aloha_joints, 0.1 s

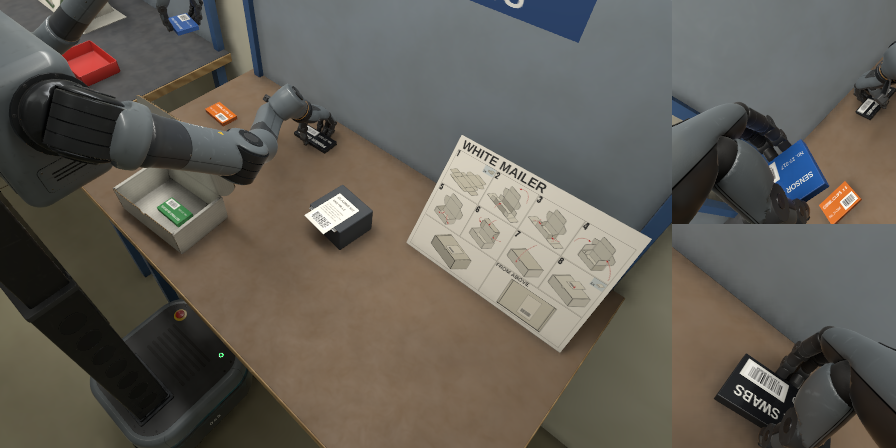R joints 46 21 -66 56 19 -44 67, 699 -82 880, 3 2 -100, 100 -2 3, 50, tips 16 9 123, 26 76 125, 6 77 124, -15 77 121. L joints 23 42 -10 132 42 -98 28, 526 204 1205, 1 0 -100, -96 27 -1, 53, tips 17 -11 123, 27 -81 125, 6 -81 124, -16 -81 121. Torso joints 816. Base. Camera -76 -866 1811, 47 42 -78, 67 -75 0
[0.400, 0.735, -0.177, 2.301, 0.740, -1.710, 0.497, 0.56, 0.017, -0.011, 0.123, 0.027, -0.081, 0.125, 0.006, -0.081, 0.124, -0.016, -0.081, 0.121, 0.809, 0.366, -1.147, 0.981, 0.324, -0.774, 1.165, 0.53, 0.016, 0.009, 0.123, 0.026, 0.076, 0.125, 0.006, 0.077, 0.124, -0.015, 0.077, 0.121, 0.816, 0.000, 0.000, 0.000]

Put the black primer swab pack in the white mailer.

[0.399, 0.735, -0.176, 2.303, 0.740, -1.711, 0.497, 0.40, 0.018, -0.021, 0.123, 0.027, -0.076, 0.124, 0.006, -0.077, 0.123, -0.016, -0.079, 0.120, 0.809, 0.394, -1.131, 1.045, 0.328, -0.816, 1.158, 0.37, 0.017, 0.021, 0.123, 0.026, 0.070, 0.124, 0.006, 0.074, 0.124, -0.015, 0.076, 0.120, 0.816, 0.000, 0.000, 0.000]
